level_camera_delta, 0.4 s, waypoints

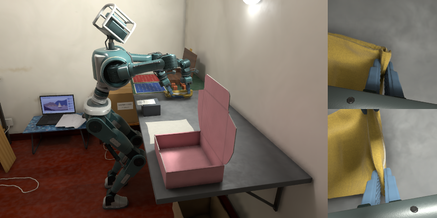R 53 604 1681, 44 89 9, 20 0 -98, 9. L 179 605 1703, 16 99 3, 19 0 -98, 9. Base. Camera 666, 0 40 92, 100 0 0

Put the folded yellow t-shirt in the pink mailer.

R475345509500500500496 L475345508500499500498 B500500500
